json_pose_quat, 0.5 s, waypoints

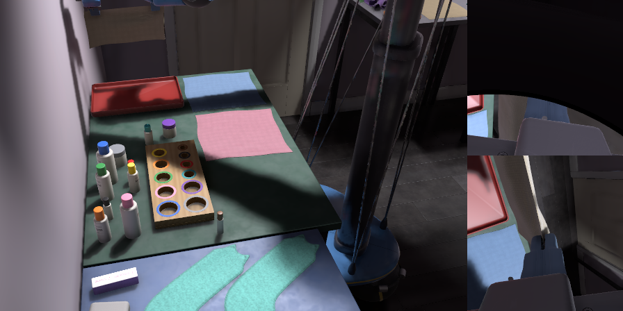R 632 59 1092, 30 -40 -87, 52 -69 50, 2. L 781 173 1091, 39 -51 -76, 46 -61 64, 2. Base. Camera -160 1284 1565, 31 -74 -60, -92 -39 1
{"right": {"position": [0.632, 0.059, 1.092], "rotation": [0.244, 0.917, 0.306, 0.082], "gripper": 0.002}, "left": {"position": [0.781, 0.173, 1.091], "rotation": [0.325, 0.891, 0.297, 0.112], "gripper": 0.002}, "base": [0.000, 0.000, 0.000]}

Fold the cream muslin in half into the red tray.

{"right": {"position": [0.631, 0.059, 1.076], "rotation": [0.245, 0.917, 0.305, 0.081], "gripper": 0.000}, "left": {"position": [0.782, 0.173, 1.077], "rotation": [0.325, 0.891, 0.296, 0.113], "gripper": 0.001}}
